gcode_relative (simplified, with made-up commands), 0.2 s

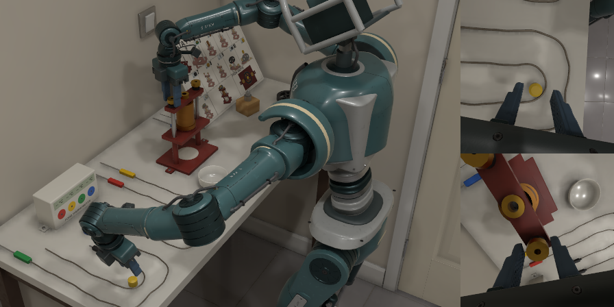R 544 2 1093, 0 0 -100, -96 27 0, 38. L 344 470 914, -6 -34 -94, -99 17 0, 40. Base. Camera -448 1280 2021, 43 -70 -57, -85 -52 0

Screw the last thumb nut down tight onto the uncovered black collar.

T1 G91 G1 X0.0 Y0.0 Z0.0 A0.0 B0.0 C21.2 S38.2
